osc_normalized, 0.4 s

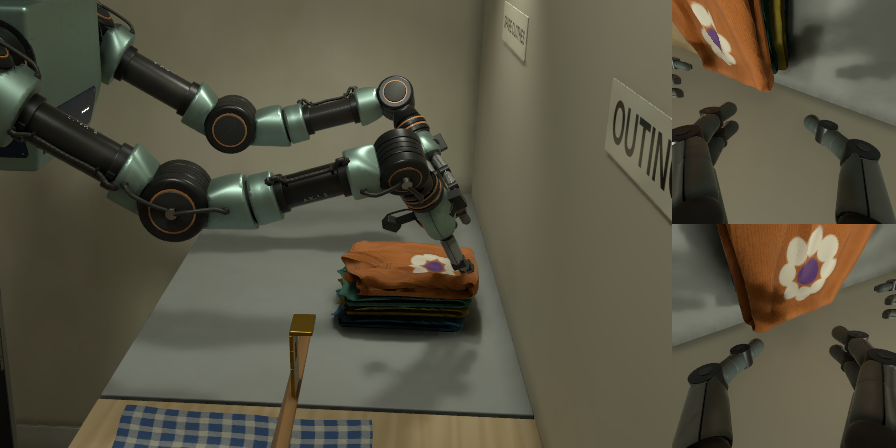R 762 -77 143, 46 51 -73, -12 85 52, 74, tips 0 -31 146, 12 60 147, -12 60 147. L 763 160 141, 45 -52 -72, 13 84 -52, 74, tips 0 31 146, 12 -59 146, -12 -60 147. Base. Camera 611 -1377 628, -4 94 -33, 100 4 2

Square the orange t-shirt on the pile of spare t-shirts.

[-0.086, -0.020, 0.016, 0.052, 0.160, -0.202, -0.03, 0.000, 0.038, 0.002, 0.000, -0.087, 0.001, 0.000, -0.082, 0.001, -0.098, -0.021, 0.014, -0.036, 0.165, 0.207, -0.01, 0.000, -0.038, 0.003, 0.000, 0.093, 0.001, 0.000, 0.089, 0.000, 0.000, 0.000, 0.000]
